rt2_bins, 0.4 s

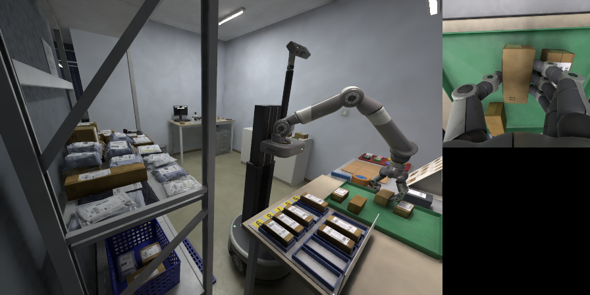R 615 271 910, 0 0 -100, 100 -7 0, 51, tips 0 -37 175, 30 37 178, 0 37 178, -30 37 178. Base. Camera 698 -1014 1434, -76 57 -31, 59 81 3

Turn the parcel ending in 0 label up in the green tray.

0 98 126 169 127 128 67 195 128 128 128 128 128 128 128 128 128 128 128 128 128 128 128
